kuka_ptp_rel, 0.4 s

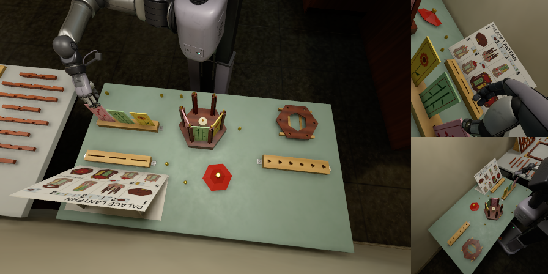R joints 110 96 72 116 -80 -54 -16, 435 -300 211, 4 4 -100, 84 54 6, 32, tips 12 17 104, 20 61 105, 6 62 105, -8 34 55. Torso joints 767. Base. Camera 662 250 865, -34 -12 -93, -36 93 1

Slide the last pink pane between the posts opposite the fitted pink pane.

PTP_REL {A1 -5.54, A2 1.66, A3 2.60, A4 -0.23, A5 -9.22, A6 3.57, A7 12.53}
GRIP(32.2)
